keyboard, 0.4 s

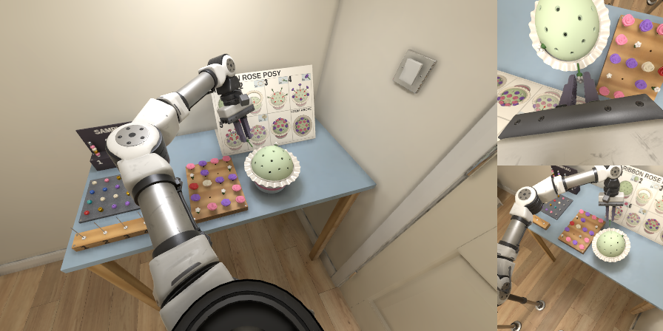R -10 452 564, 30 91 -28, -71 2 -71, 15. Base. Camera 1378, 0 72 69, 100 0 0

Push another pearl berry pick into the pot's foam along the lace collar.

> d8 f1 s1 k4 q2 l2 x3
